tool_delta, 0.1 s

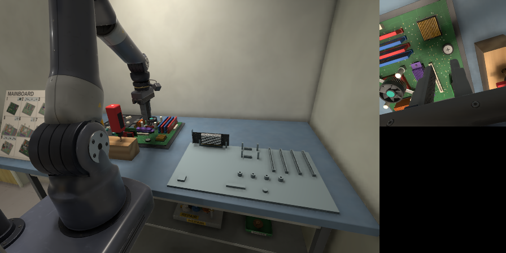R -211 283 750, -2 100 0, -26 0 -96, 25. Base. Camera 424, -3 42 91, 100 7 0

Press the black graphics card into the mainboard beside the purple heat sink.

R554502499500501500500 B500500500
